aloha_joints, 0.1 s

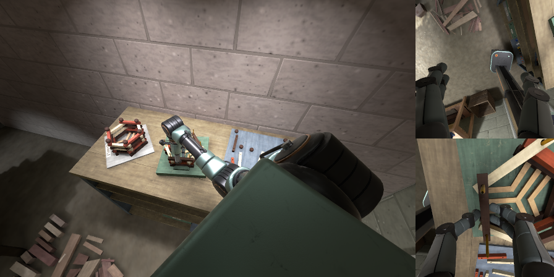R joints 21 6 79 5 -100 48, 530 -277 978, 0 0 -100, 65 -76 0, 14, tips 0 -15 146, 12 16 147, -12 16 147. L joints 6 146 117 -35 74 -75, 380 353 1441, 0 0 -100, 0 -100 0, 126, tips 0 75 145, 12 -74 147, -12 -74 147. Torso joints 925. Base. Head -45 50. Camera 108 -54 1683, 45 -45 -77, -71 -71 0
[0.100, 2.547, 2.038, -0.619, 1.284, -1.305, 1.00, 0.000, 0.075, 0.145, 0.012, -0.074, 0.147, -0.012, -0.074, 0.147, 0.366, 0.098, 1.379, 0.094, -1.746, 0.842, 0.11, 0.000, -0.015, 0.146, 0.012, 0.016, 0.147, -0.012, 0.016, 0.147, 0.925, 0.000, 0.000, 0.000, -0.784, 0.874]

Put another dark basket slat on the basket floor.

[0.099, 2.548, 2.037, -0.619, 1.284, -1.306, 1.00, 0.000, 0.075, 0.145, 0.012, -0.074, 0.147, -0.012, -0.074, 0.147, 0.366, 0.098, 1.380, 0.094, -1.747, 0.843, 0.15, 0.000, -0.017, 0.146, 0.012, 0.018, 0.147, -0.012, 0.018, 0.146, 0.925, 0.000, 0.000, 0.000, -0.782, 0.873]
